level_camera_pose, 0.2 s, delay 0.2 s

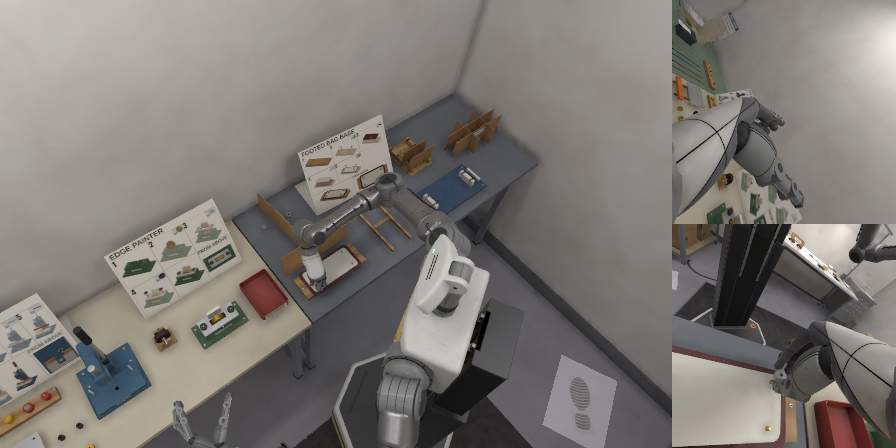R 6 1662 818, 1 100 0, 32 0 -95, 13, tips 16 35 134, 26 64 135, 6 64 135, -11 47 60. L -272 1248 279, -19 -17 97, 98 -2 19, 104, tips 9 10 133, 25 -112 135, 7 -113 135, -11 -113 131. Base. Camera 1735, 4 84 54, 100 -4 0
R502915455501600500532500405013t500500500i500500500m500500500r500500500 L432812320481483597598498519104t500500500i500500500m500500500r500500500 B500500500

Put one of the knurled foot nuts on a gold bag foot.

R501920455501600500532500405000t498510497i499495499m501495498r500499500
